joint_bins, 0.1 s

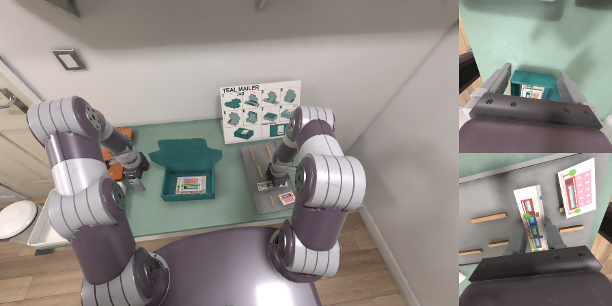R joints 16 30 57 81 0 12 -108, 376 -281 29, 0 0 -100, -100 -1 0, 39. L joints 12 50 0 107 0 24 -110, 457 276 124, 0 0 -100, 99 -13 0, 94. Torso joints 759. Base. Head -10 54. Camera 15 -13 845, 57 -10 -81, -17 -98 0

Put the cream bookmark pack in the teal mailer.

128 125 127 130 128 129 128 79 128 128 128 128 128 128 128 255 128 128 128 128 128 128
